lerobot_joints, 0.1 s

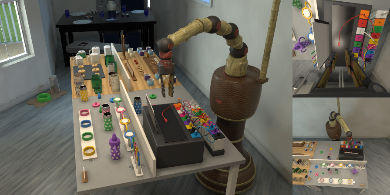R joints -3 42 16 43 7 77 -67, 822 80 349, 3 12 -99, -94 35 1, 28. Torso joints 287. Base. Camera 1840 1162 1102, -55 -69 -47, -78 63 -1
{"j1.pos": -3.5, "j2.pos": 42.0, "j3.pos": 16.0, "j4.pos": 42.9, "j5.pos": 6.7, "j6.pos": 76.5, "j7.pos": -67.3, "grip.pos": 22, "t1.pos": 287.5, "forward.pos": 0.0, "left.pos": 0.0, "turn_left.pos": 0.0}

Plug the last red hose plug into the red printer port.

{"j1.pos": -1.9, "j2.pos": 41.7, "j3.pos": 20.7, "j4.pos": 46.3, "j5.pos": 11.2, "j6.pos": 66.0, "j7.pos": -66.6, "grip.pos": 22, "t1.pos": 287.5, "forward.pos": 0.1, "left.pos": 0.1, "turn_left.pos": 0.0}
